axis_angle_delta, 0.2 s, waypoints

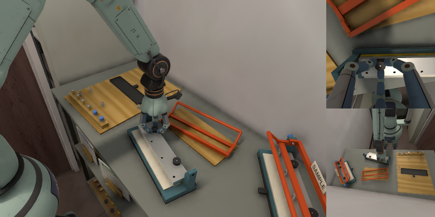R 441 -59 69, 1 -2 -100, -68 -73 1, 20, tips 0 -19 147, 15 8 146, -15 9 147. Base. Camera 97 -504 614, 50 59 -63, 77 -63 3

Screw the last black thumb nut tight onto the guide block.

position: -0.1 0.0 0.0; rotation: 0.01 -0.01 -1.00 28.0; gripper: 0.5; thumb: 0.0 0.3 -0.1; index: -0.4 -0.1 -0.1; middle: 0.3 -0.3 -0.1
base: 0.0 0.0 0.0
